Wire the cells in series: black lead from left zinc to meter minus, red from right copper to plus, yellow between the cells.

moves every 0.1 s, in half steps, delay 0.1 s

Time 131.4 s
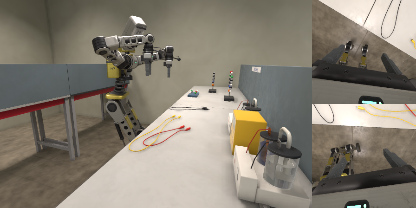C514 R489519528500600500492500400110e423477501 L528528608500600500492500400110e519481679

hold
B500500498
B500500493
B501500487
B502500480
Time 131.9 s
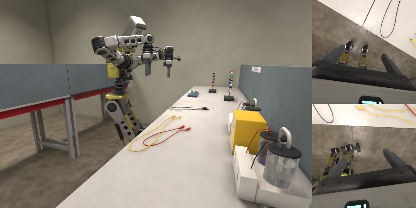C514 R488519527500600500491500400110e422477501 L528528607500600500490500400110e519481679

B502500473
B503500466
R498500500 L498500498 B503500460
B503500454
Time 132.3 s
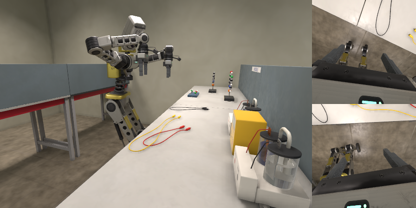C514 R480519522500600500482500402110e413477502 L527528598500600500482500402110e524481671

R498500500 B504500449
B505500443
B505499438
B505499434
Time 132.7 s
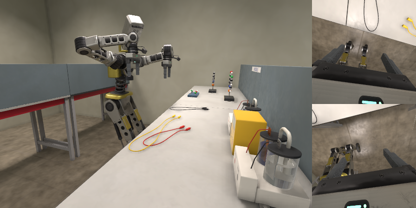C514 R464519515500600500466500406110e396476506 L523528583500600500466500406110e531481656

R498500498 B505500430
B505500426
L500500500 B506500422
B506499420
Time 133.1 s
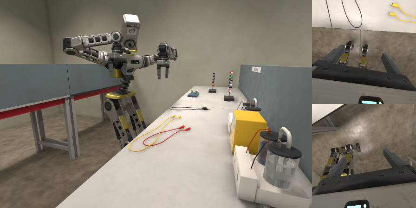C514 R441519510500600500447500415110e373476515 L513528563500600500447500415110e537481634

B506499418
B506499417
B506500415
B507500415
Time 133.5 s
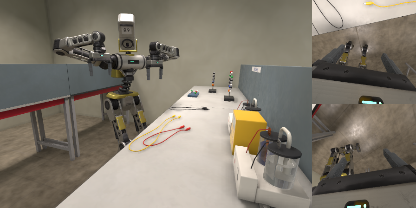C514 R414519510500600500428500431110e350476532 L497528544500600500428500431110e538481607

B507500415
B506499415
B506499416
R498500502 B506500418
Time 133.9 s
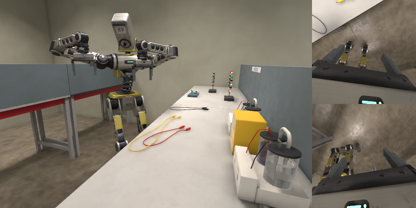C514 R388519517500600500413500451110e331476555 L476528529500600500413500452110e532481579

B506500421
B506500424
R500500500 B506499427
B505499430
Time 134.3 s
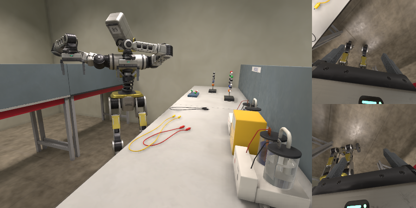C514 R365519530500600500404500473110e319476580 L454528520500600500404500473110e520481556

B505500434
B504500439
B504500444
B504500450
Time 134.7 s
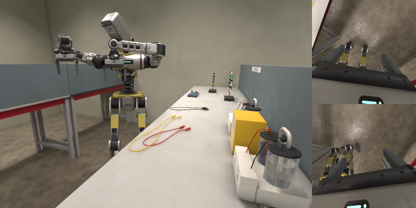C514 R350519544500600500400500492110e314476603 L435528517500600500400500492110e506481539

B504500456
R502500498 L502500500 B503500462
B502500467
B502500474
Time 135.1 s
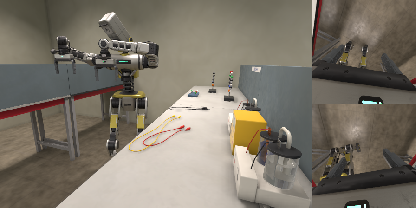C514 R342519553500600500400500504110e313477618 L424528517500600500400500504110e494481529

B502500481
L502500498 B501500488
R500500498 B500500494
B503500499
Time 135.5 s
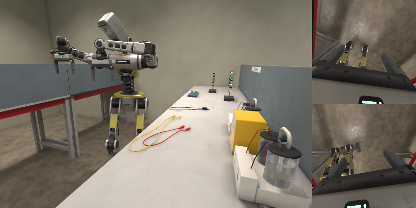C514 R338519559500600500401500510110e313477625 L418528517500600500401500510110e489481525

B510500500
B519500500
B527500500
B535500500
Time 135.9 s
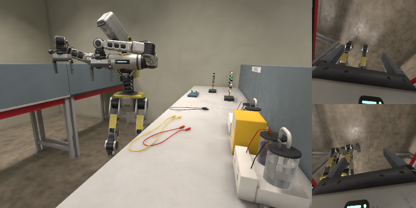C514 R337519553500600500401500510110e313477621 L417528512500600500401500511110e488481521

B542500500
B549500500
B555500501
B560500501
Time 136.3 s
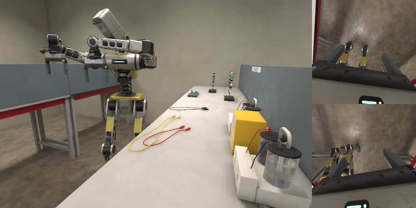C514 R335519534500600500401500510110e311477604 L415528493500600500401500510110e487481504

B564500500
B567500500
B570500500
B571500500
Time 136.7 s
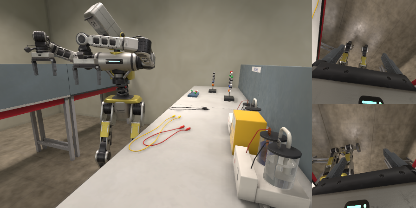C514 R333519506500600500401500510110e308477577 L412528465500600500401500510110e484481477

B571500500
B570500501
B569500501
B566500500
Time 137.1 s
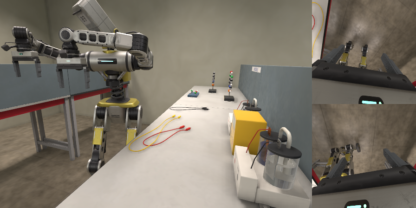C514 R330519476500600500401500510110e305477546 L409528435500600500401500510110e481481446

B562500500
B557500500
B552500500
B545500500
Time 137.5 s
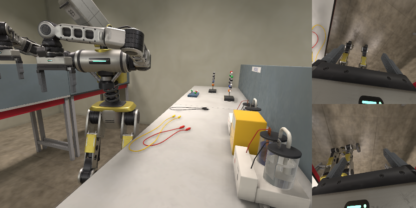C514 R327519449500600500401500510110e302477519 L407528408500600500401500510110e478481419

B538500501
B531500501
B523500500
B514500500
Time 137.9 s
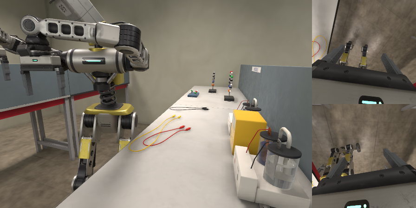C514 R325519433500600500400500510110e300477501 L405528393500600500401500510110e477481402

B506500500
B501500503
B500500509
B501500517
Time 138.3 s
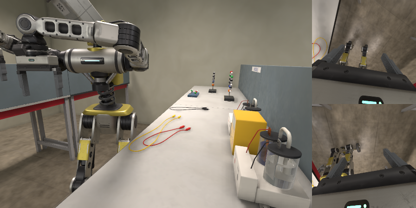C514 R325519431500600500400500509110e300477497 L405528390500600500400500509110e476481398

B503500524
R502500498 L502500498 B503500531
B504500537
B504500544
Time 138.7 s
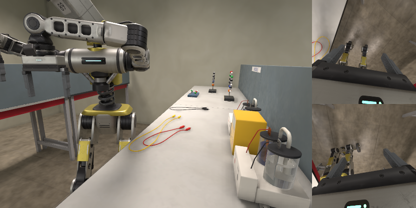C514 R330519422500600500400500502110e300477488 L413528388500600500400500502110e482481401

B504500550
B505500556
B505500561
R500500498 B506500566
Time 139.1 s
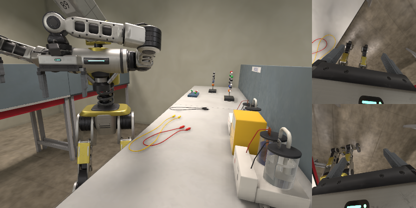C514 R342519406500600500401500486110e301477467 L429528385500600500401500486110e495481409

L502500500 B506501571
B506501574
R502500500 B506501577
B506500580
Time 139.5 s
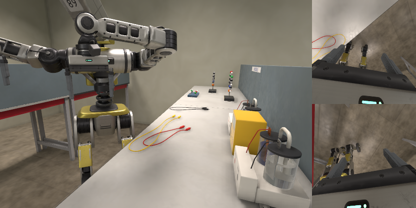C514 R362519387500600500406500465110e308477439 L452528386500600500406500465110e510481422

B507500583
B507500584
B507501584
B507501585
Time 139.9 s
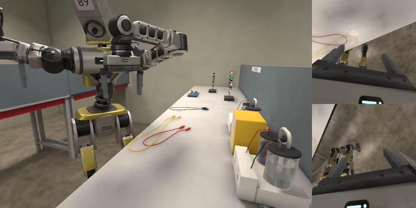C514 R389519371500600500418500443110e324477409 L476528392500600500418500443110e524481442

R502498500 B507501585
B507500583
R500500500 B507500581
B507500579
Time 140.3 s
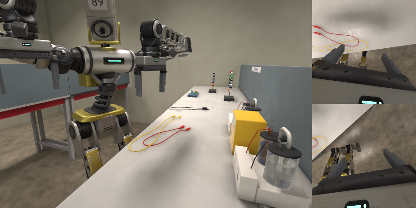C514 R420519363500600500435500424110e348477382 L499528405500600500435500424110e533481465

B506501576
B506501573
B506501569
B505500564
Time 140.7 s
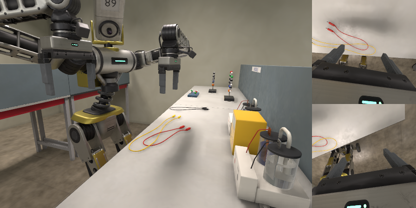C514 R449519362500600500453500411110e374477364 L516528421500600500453500412110e535481487

B505500559
R498500500 L498500500 B504500554
B504500548
B503500542
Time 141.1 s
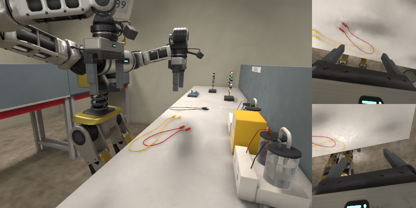C514 R470519366500600500469500405110e398477355 L527528435500600500469500405110e534481505

B503500535
R498500500 B502500528
B502500521
L500500498 B501500514
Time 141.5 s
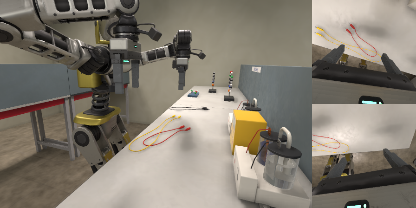C514 R482519369500600500479500402110e412477351 L531528444500600500479500402110e531481515

B501500507
L498500498
hold
hold
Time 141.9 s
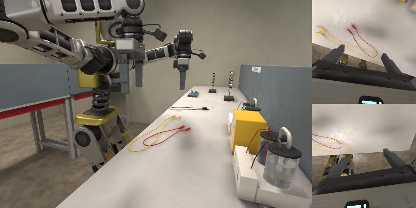C514 R484519370500600500481500402110e416477351 L532528446500600500481500402110e531481517

hold
L509508520500500498495
L522516542499498496483
L538526568497496492500
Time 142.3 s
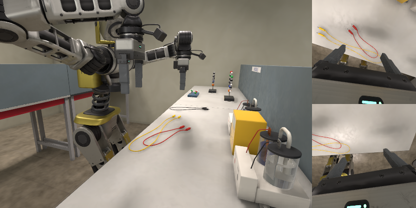C514 R484519370500600500481500402110e416477351 L533529448501600500481500402093e531481519

L548534588498496488488
L554540601498494488500
L555542605498494488487
L557540607500494488500
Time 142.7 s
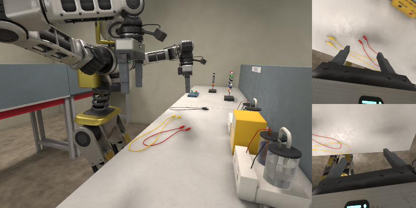C514 R484519370500600500481500402110e416477351 L544537467509600498485499401069e532485537

L555540605500494486488
L555540605498494486500
L555542605498496488487
L557540607500496488500e458518579
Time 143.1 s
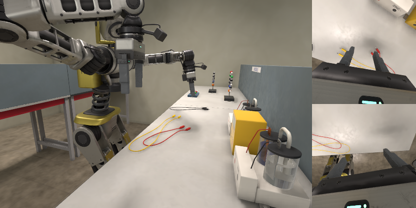C514 R484519370500600500481500402110e416477351 L556545490520598497489499401044e526491559

L557540605500494486489e455514572
L555540605500494486500
L555540607500494486500
L557540607500494486500
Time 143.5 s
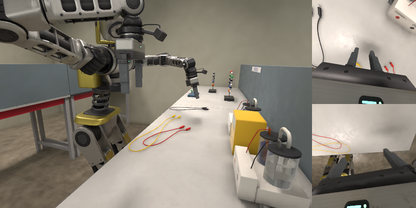C514 R484519370500600500481500402110e416477351 L568554513529596498492500400032e517495575

L557540605500494486500
L555540605500494486500
L555538607500494486500
L555538607500494486500
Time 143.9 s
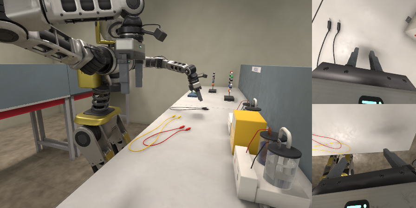C514 R484519370500600500481500402110e416477351 L580563536539592499497500400032e508499584

L556540603500494486500
L549540594500496488500
L541540579499496490500e493508503
L527534550499496492500e505506497
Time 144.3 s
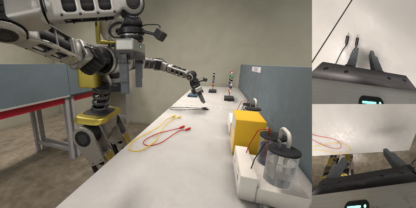C514 R484519370500600500481500402110e416477351 L591572558547588500500500400032e503503588

L515528524501498494500
L505520509
L502512502
L500506498
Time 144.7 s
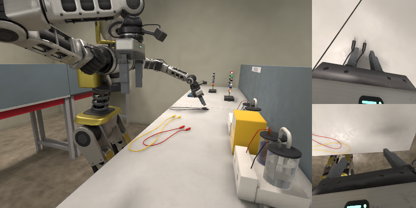C514 R484519370500600500481500402110e416477351 L594577563550587501502500400032e504504587

hold
hold
hold
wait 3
L514514500
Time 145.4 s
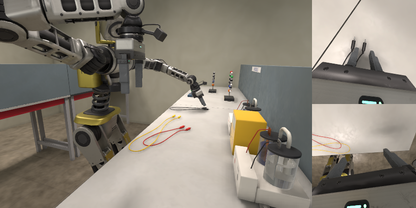C514 R484519370500600500481500402110e416477351 L594578563550587501502500400032e504504587

L526526500498498500500
L524534500
L514532500
L506526499
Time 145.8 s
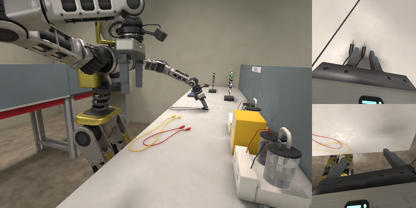C514 R484519370500600500481500402110e416477351 L599583563550587501502499400032e508507584

L502516500
L500508500
hold
hold
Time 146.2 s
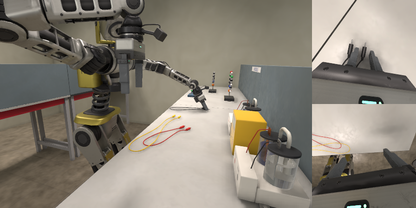C514 R484519370500600500481500402110e416477351 L599586563550587501502499400032e509508582

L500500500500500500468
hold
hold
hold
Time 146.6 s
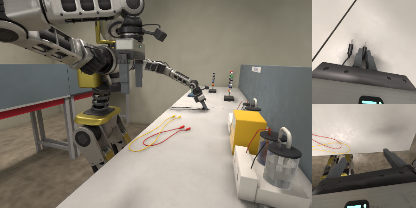C514 R484519370500600500481500402110e416477351 L599586563550587501502499400011e509508582

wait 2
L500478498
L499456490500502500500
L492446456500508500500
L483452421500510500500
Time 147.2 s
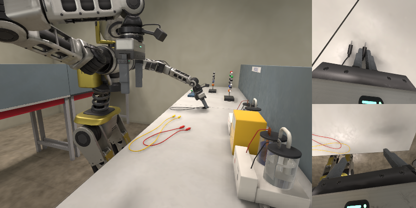C514 R484519370500600500481500402110e416477351 L599580561550586500501499400012e508507583

L479472392500512500500
L477492379500512500500
L476500375500512500500e533500468
L474502373500514500500e541500457
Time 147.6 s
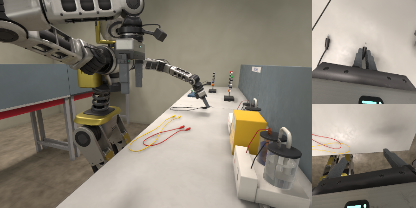C514 R484519370500600500481500402110e416477351 L594575537550586496493500400011e510505581

L474502373500514500500
L474502375500512502500
L476504375500512502500
L476502375500514500500
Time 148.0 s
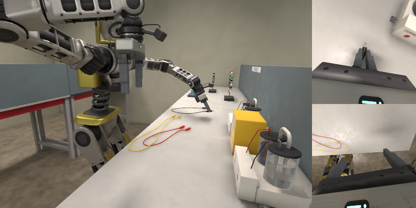C514 R484519370500600500481500402110e416477351 L588576510549587491483500401011e519506571

L476502375500514498500
L474502375500512500500
L474502375500512500500
L478502377500514500500
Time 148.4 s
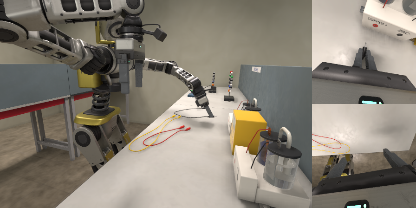C514 R484519370500600500481500402110e416477351 L583576483548587487474500403011e527508556

L486504389500512500500
L496508402500510500500
L510510435
L517512464498504500500
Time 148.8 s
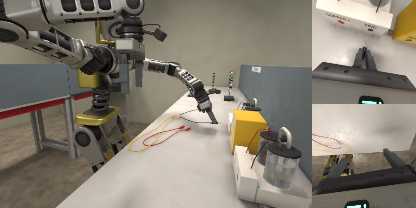C514 R484519370500600500481500402110e416477351 L581578460547587484466501406011e532511537

L516510486
L511506496
L506502499
L504500499
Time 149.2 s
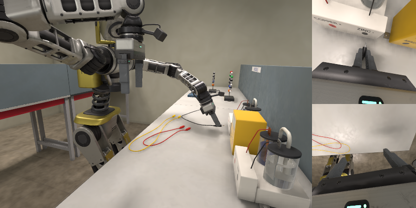C514 R484519370500600500481500402110e416477351 L584579457547587482465500406011e532512532

hold
hold
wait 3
L508500501505498509500
L516500502508498515500
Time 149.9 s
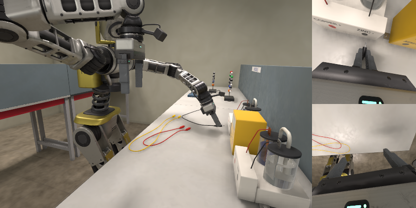C514 R484519370500600500481500402110e416477351 L584579457547587482465500406011e532513531

L518498501507500519500
L518498503507500519500
L518496501
L516498498501500504500
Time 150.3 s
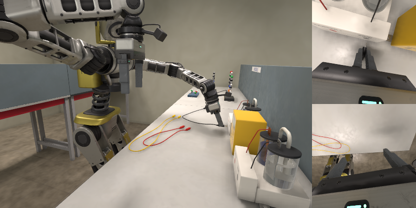C514 R484519370500600500481500402110e416477351 L588579458535593488466500406011e532512525

L515500496
L515500494
L519500493
L524498491
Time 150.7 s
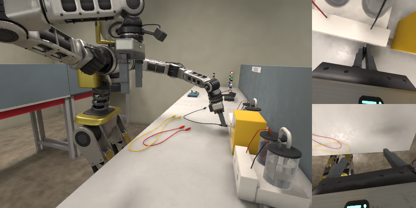C514 R484519370500600500481500402110e416477351 L591579457533594488465500406011e532512521

L527498492
L530496490
L527494492
L525496494
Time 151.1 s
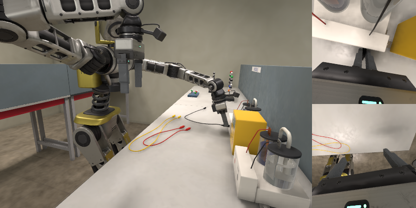C514 R484519370500600500481500402110e416477351 L593579456530595489465500406011e531512515

L512498498
L502500500
L500500502
hold
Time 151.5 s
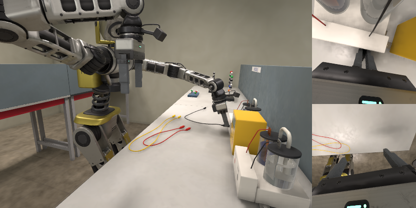C514 R484519370500600500481500402110e416477351 L594579456532594489465500406011e531512516

hold
L500500500500500498521
hold
hold
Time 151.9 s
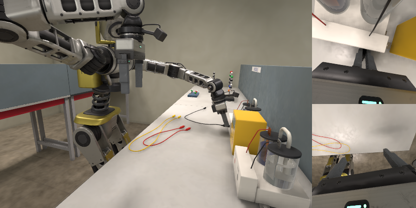C514 R484519370500600500481500402110e416477351 L594579456533594488465500406011e531512517

hold
L500496502
L489482506
L475466517500496500500
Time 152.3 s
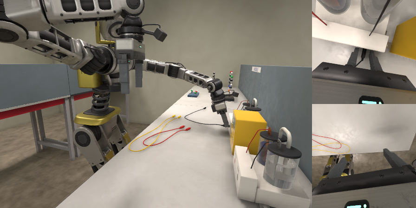C514 R484519370500600500481500402110e416477351 L594578456534593488465501406032e531512518

L470456550498484500500
L475456587498470498500
L491476614499460496500
L506494626499456494500
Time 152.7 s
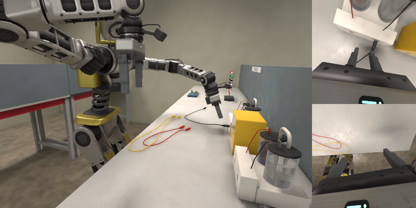C514 R484519370500600500481500402110e416477351 L588569469537593493480500402032e533506532

L513504633501456496500
L513504633501458496500
L511504633501458494500
L511506633501456494500
